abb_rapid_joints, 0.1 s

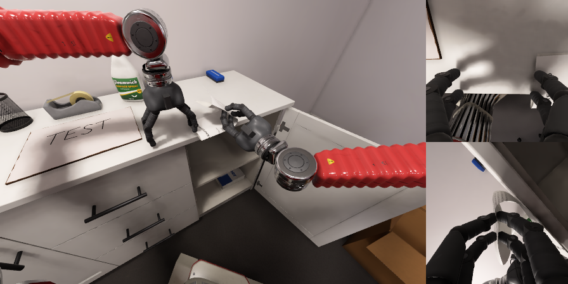R joints 110 32 -110 128 -21 -55 -26, 569 75 873, 72 70 0, -49 50 -72, 0, tips 16 -5 147, 18 6 148, -18 6 148, -18 -7 148. L joints 137 53 -107 119 -70 89 17, 474 231 843, 1 0 -100, 70 -71 0, 111, tips 18 64 147, 18 -63 147, -18 -63 147, -18 63 147. Torso joints 197. Head 16 44. Camera 190 23 1119, 69 20 -70, 28 -96 0
T_ROB_R: MoveAbsJ [109.7,31.6,-110.1,128.0,-20.7,-54.7,-25.8], vmax, fine, tool0;
T_ROB_R: g_MoveTo 0.0;
T_ROB_R: Set_thumb [16.3,-5.2,147.2];
T_ROB_R: Set_index [18.4,6.0,147.7];
T_ROB_R: Set_middle [-18.4,6.5,147.8];
T_ROB_R: Set_ring [-18.4,-6.9,147.8];
T_ROB_L: MoveAbsJ [137.2,53.1,-106.6,119.0,-70.2,89.0,17.5], vmax, fine, tool0;
T_ROB_L: g_MoveTo 111.2;
T_ROB_L: Set_thumb [18.2,63.8,147.1];
T_ROB_L: Set_index [18.4,-63.4,146.7];
T_ROB_L: Set_middle [-18.4,-63.0,146.5];
T_ROB_L: Set_ring [-18.4,63.3,146.6];
Set_torso [197.4];
Set_head [16.0,44.1];

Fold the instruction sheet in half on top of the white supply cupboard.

T_ROB_R: MoveAbsJ [112.0,30.7,-112.8,128.5,-21.9,-55.8,-31.0], vmax, fine, tool0;
T_ROB_R: g_MoveTo 0.1;
T_ROB_R: Set_thumb [18.9,27.2,124.6];
T_ROB_R: Set_index [18.4,-38.0,112.9];
T_ROB_R: Set_middle [-18.4,-37.4,113.0];
T_ROB_R: Set_ring [-18.4,37.3,112.7];
T_ROB_L: MoveAbsJ [137.2,53.1,-107.9,120.3,-70.6,87.6,18.5], vmax, fine, tool0;
T_ROB_L: g_MoveTo 101.5;
T_ROB_L: Set_thumb [18.2,64.8,147.1];
T_ROB_L: Set_index [18.4,-62.4,146.7];
T_ROB_L: Set_middle [-18.4,-63.1,147.5];
T_ROB_L: Set_ring [-18.4,62.3,146.6];
